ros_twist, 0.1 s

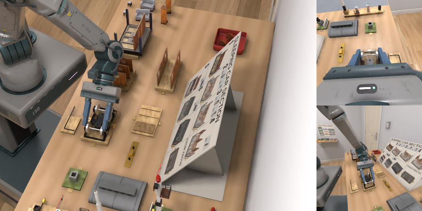R 456 -71 65, 25 -74 -62, -95 -32 0, 52. Camera 1103 -671 1190, -36 52 -77, 83 55 -1

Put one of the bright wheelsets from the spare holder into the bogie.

twist: {linear: {x: 0.016, y: 0.004, z: -0.022}, angular: {x: 0.00, y: 0.00, z: 0.00}}
gripper: {position: 0.042}
